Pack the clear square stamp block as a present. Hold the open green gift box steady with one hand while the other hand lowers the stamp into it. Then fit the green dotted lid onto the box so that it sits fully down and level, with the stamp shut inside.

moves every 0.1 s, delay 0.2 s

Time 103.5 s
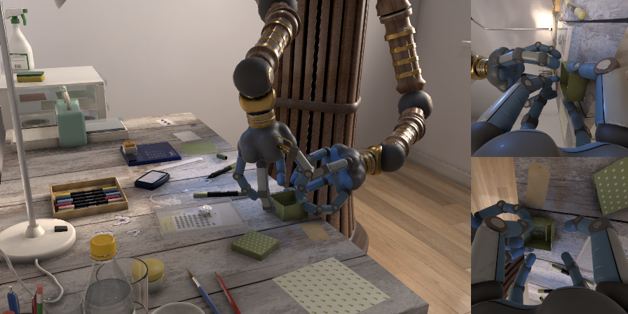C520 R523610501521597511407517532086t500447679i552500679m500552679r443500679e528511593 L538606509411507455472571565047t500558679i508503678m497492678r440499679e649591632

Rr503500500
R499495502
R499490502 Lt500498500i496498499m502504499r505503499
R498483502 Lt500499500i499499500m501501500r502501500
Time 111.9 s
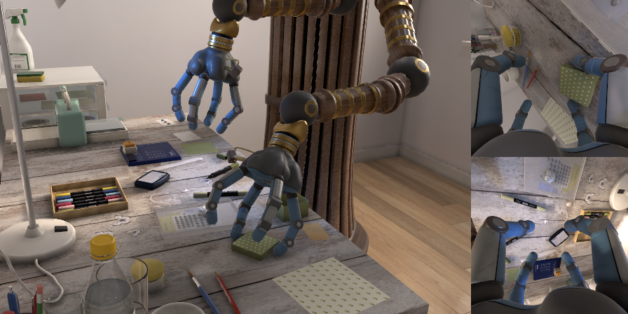C520 R479577536476596487407481532085t500448679i552500679m500552679r448500679e575504613 L505612460461574446474547584127t500573679i573500679m500426679r426500679e614553564

L502504502t500495500i495500500m500505500r505500500
L502504503t500495500i495500500m500505500r505501500
Lt500495500i495500500m500505500r505501500
L501503502t500496500i495500500m500505500r505501500
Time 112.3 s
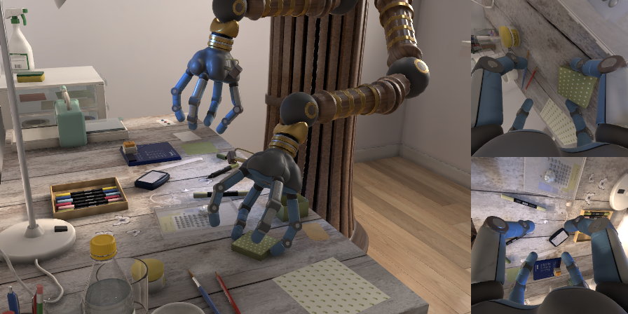C520 R479577536476596487407481532085t500448679i552500679m500552679r448500679e575504613 L505613460460574446473547584114t500566679i568500679m500432679r433499679e614554564

Lt500501500i495500500m500505500r500501500
Li495500500m500505500
Li494500500m500506500
Li494500500m500506500
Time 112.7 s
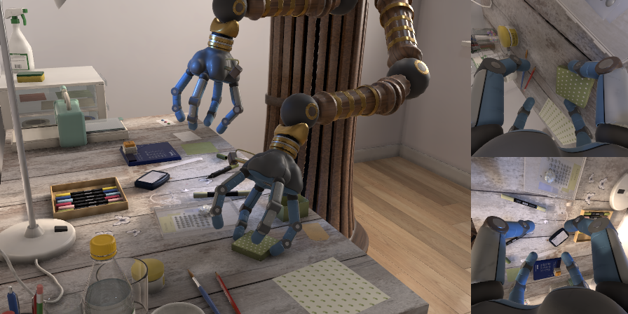C520 R479577536476596487407481532085t500448679i552500679m500552679r448500679e575504613 L506613460461574446473547584104t500561678i562500679m500438679r436498679e614554565

Li494500500m500506500
Li494500500m500506500
Li494500500m500506500
Li494500500m500506500
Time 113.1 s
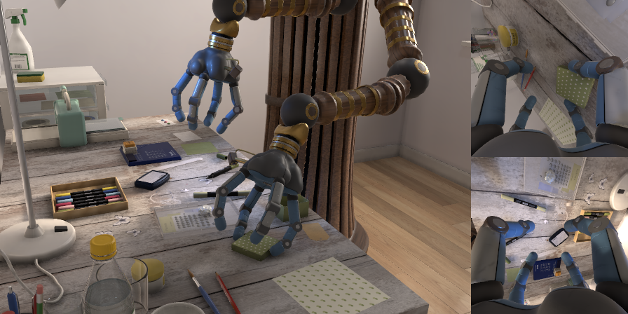C520 R479577536476596487407481532085t500448679i552500679m500552679r448500679e575504613 L506613460461574446473547584098t500562678i555500679m500444679r436498679e614554565

Li494500500m500506500
Li494500500m500506500
Li494500500m500506500
Li494500500m500506500
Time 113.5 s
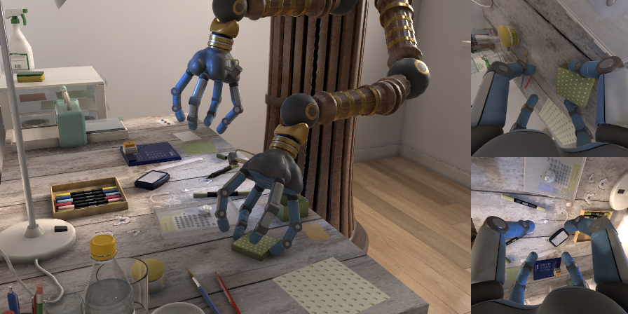C520 R479577536476596487407481532085t500448679i552500679m500552679r448500679e575504613 L506613460461574446473547584091t500562678i548500679m500452679r436498679e614554565

Li494500500m500506500
Li494500500m500506500
Li494500500m500506500
Li494500500m500506500
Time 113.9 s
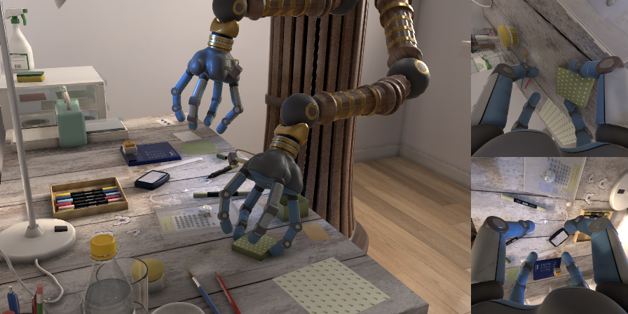C520 R479577536476596487407481532085t500448679i552500679m500552679r448500679e575504613 L506613460461574446473547584084t500562678i541500679m500458679r436498679e614554565

Li494500500m500506500
Li494500499m500506499
Li494500499m500506499
Li494500500m500506500
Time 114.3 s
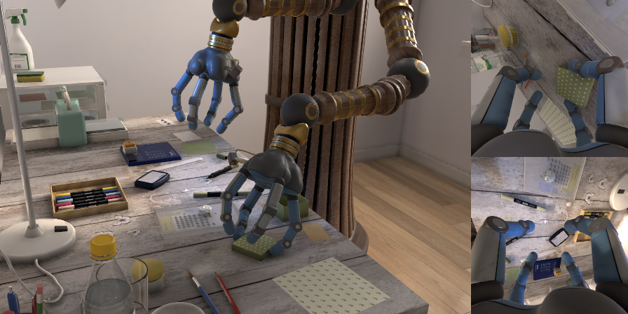C520 R479577536476596487407481532085t500448679i552500679m500552679r448500679e575504613 L506613460461574446473547584077t500562678i534500679m500465679r436498679e614554565

Lm500505500
Li495500500m500505500
Li494500500m500505500
Li494500500m500505500
